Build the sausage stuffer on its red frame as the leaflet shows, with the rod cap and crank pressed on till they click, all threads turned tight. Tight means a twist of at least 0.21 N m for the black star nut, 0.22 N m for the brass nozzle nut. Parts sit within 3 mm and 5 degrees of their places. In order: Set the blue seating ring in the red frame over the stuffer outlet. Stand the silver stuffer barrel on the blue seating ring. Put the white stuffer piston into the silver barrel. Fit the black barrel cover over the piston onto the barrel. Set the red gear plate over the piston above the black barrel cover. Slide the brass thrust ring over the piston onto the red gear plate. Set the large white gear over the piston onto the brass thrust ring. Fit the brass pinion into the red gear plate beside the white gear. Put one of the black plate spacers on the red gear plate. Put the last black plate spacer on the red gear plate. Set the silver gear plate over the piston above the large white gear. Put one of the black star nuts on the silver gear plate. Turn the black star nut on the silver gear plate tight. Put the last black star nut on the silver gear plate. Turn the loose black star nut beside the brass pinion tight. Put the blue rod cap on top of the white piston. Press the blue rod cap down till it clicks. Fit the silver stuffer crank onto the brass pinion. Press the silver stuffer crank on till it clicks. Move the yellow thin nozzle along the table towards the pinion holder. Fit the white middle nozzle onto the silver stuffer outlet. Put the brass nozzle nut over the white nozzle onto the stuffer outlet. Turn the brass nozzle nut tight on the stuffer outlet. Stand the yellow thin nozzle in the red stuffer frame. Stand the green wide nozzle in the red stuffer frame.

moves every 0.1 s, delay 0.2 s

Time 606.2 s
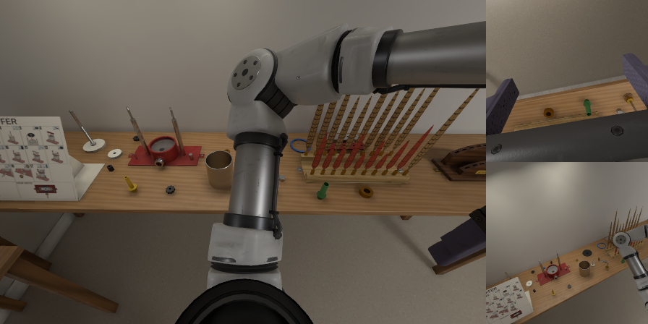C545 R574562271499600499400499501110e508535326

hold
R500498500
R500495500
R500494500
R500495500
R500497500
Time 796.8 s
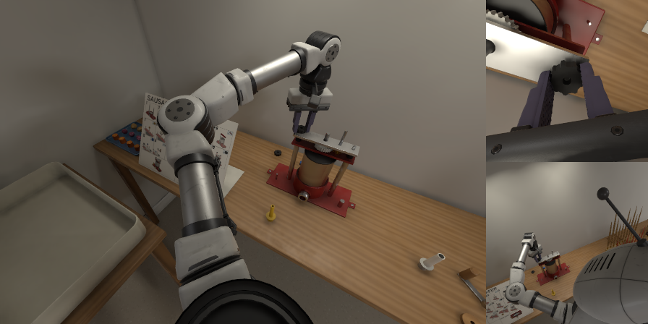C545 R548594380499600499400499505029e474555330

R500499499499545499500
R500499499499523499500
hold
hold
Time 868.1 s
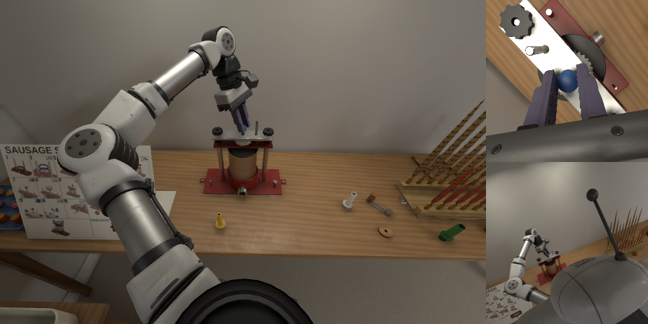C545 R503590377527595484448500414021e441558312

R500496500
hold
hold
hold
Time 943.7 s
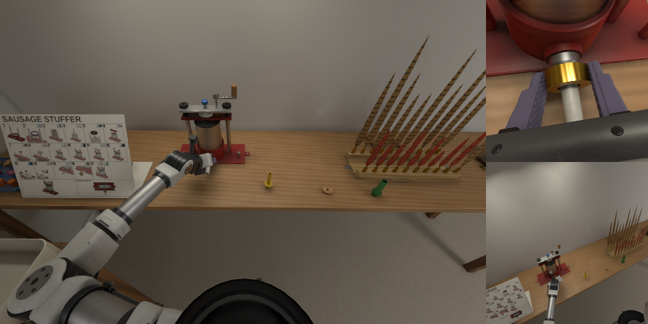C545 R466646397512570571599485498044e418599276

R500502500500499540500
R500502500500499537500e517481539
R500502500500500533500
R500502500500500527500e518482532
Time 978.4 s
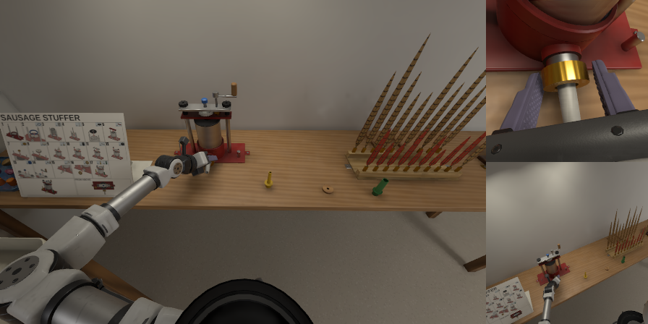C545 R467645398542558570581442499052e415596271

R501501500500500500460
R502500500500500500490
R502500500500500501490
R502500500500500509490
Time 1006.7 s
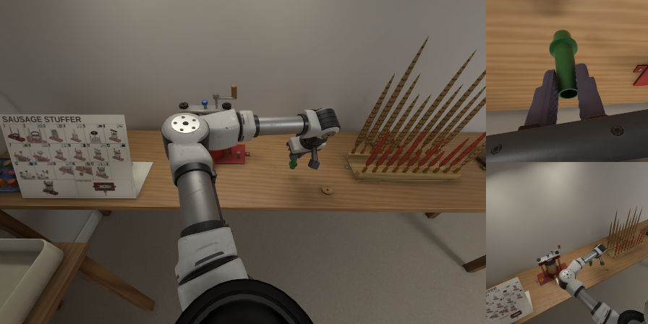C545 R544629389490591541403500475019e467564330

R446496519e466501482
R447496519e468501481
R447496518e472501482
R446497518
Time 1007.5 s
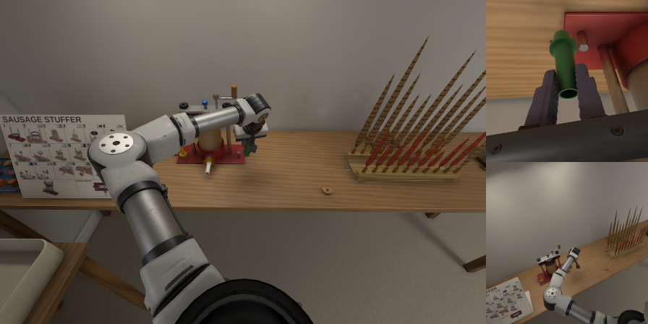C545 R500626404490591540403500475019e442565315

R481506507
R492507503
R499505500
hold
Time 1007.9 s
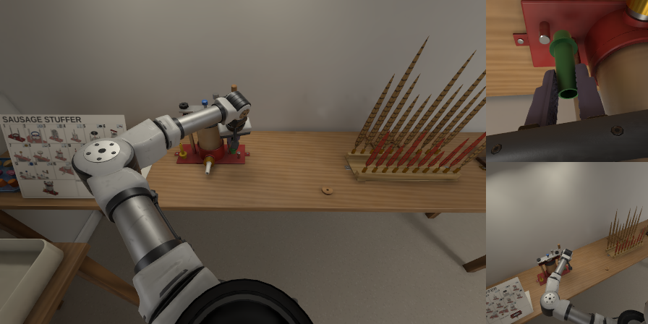C545 R490628407490591541403500475019e439566313

hold
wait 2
R504500503
R508501506
R513502509
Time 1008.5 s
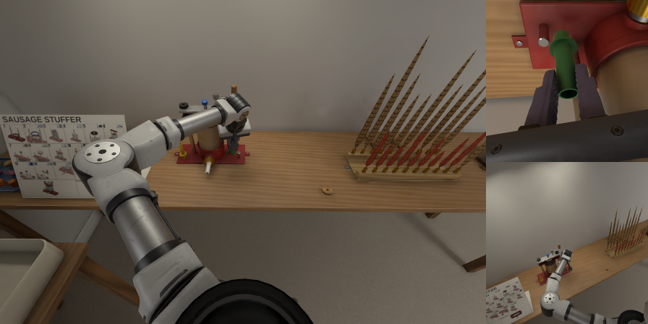C545 R491628408489591541403500475019e440567313

R514503509
R511504507
R505506503
R502507501
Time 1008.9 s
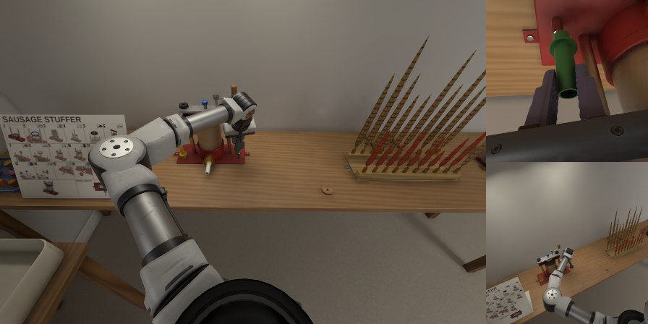C545 R496629411489591541403500475019e444567317

R500506500
hold
R500501500
hold
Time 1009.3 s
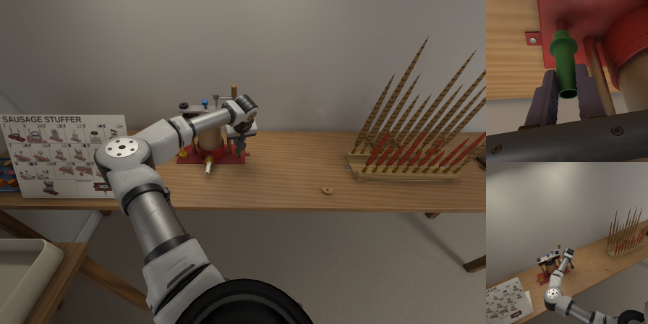C545 R496632411489591541403500475019e445569318

hold
R500504500
R500509500
R500513500
R500514500
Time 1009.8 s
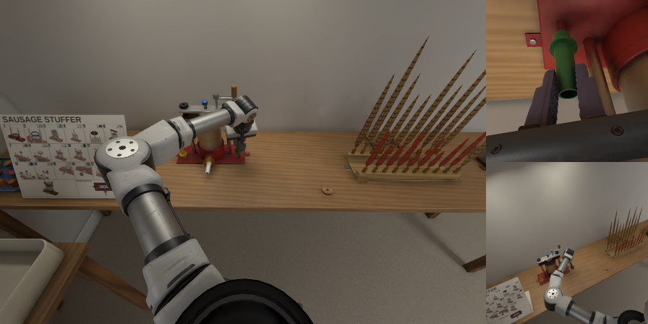C545 R496633411489591541403500475019e445569318

R500512500
R500508500
hold
hold
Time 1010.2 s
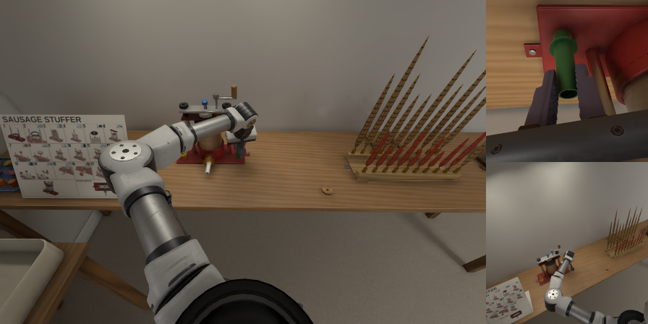C545 R496638411489591541403500475019e445571318

R500502500500500500513
hold
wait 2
R500501501
hold
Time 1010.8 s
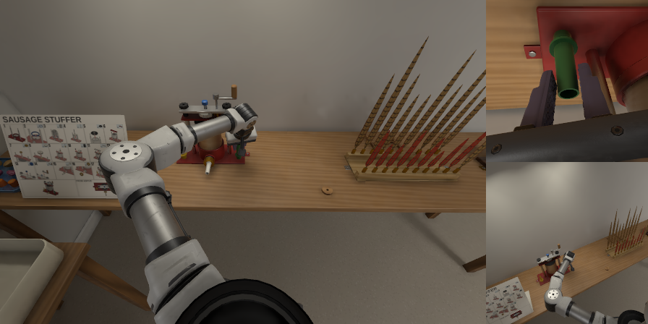C545 R496639411489591541403500475032e445572318

hold
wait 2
R501494497
R501488494
R502479491
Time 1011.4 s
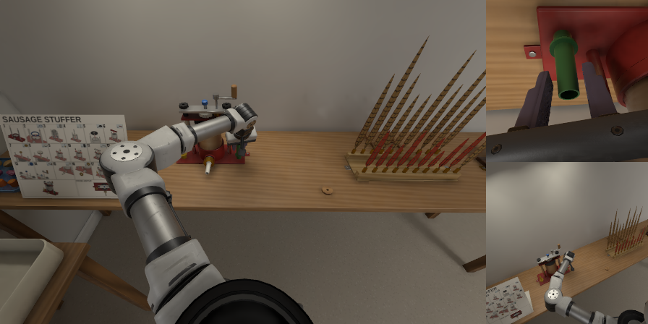C545 R496638411489591541403500475032e445571318

R504475488e495488494
R512477482e496489495
R519483476
R527487470
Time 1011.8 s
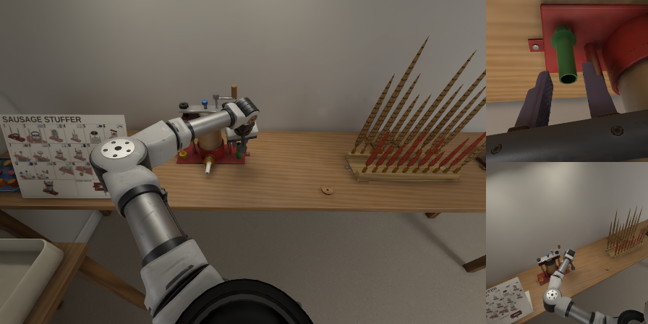C545 R498631408489591541403500475032e443568316

R532489467
R530492471
R523494477
R514496485
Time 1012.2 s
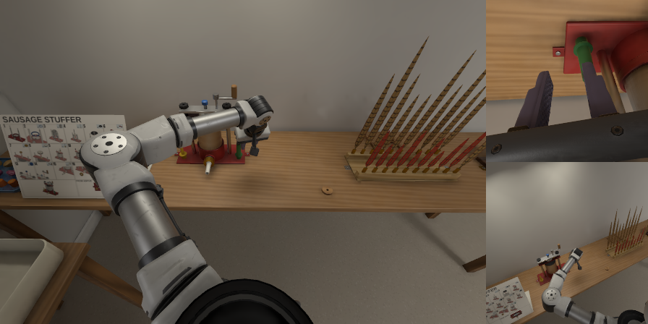C545 R509624394489591541403500475032e444562316

R509498491
hold
R501500499
hold
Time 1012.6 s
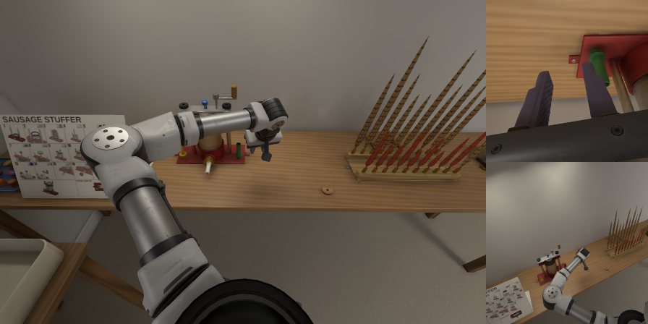C545 R515623389489591541403500475032e445561316

hold
hold
hold
hold
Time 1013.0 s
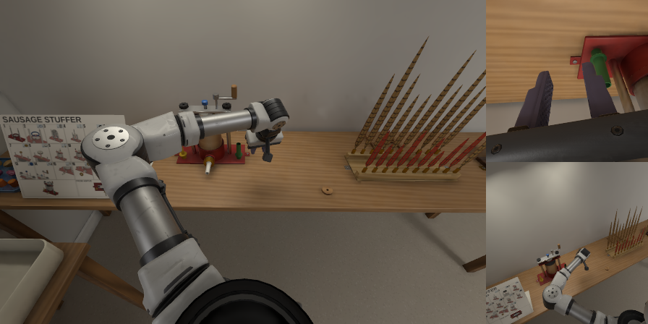C545 R515623389489591541403500475032e445561316

hold
hold
hold
hold
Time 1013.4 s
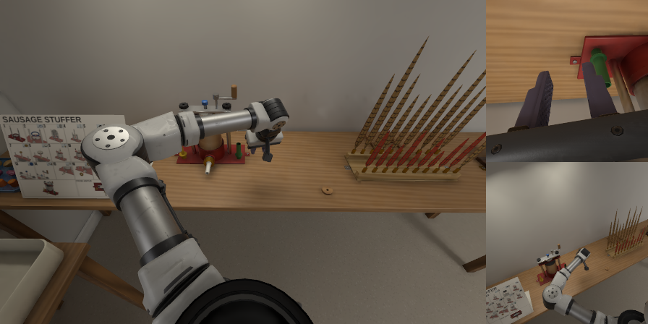C545 R515623389489591541403500475032e445561316

done
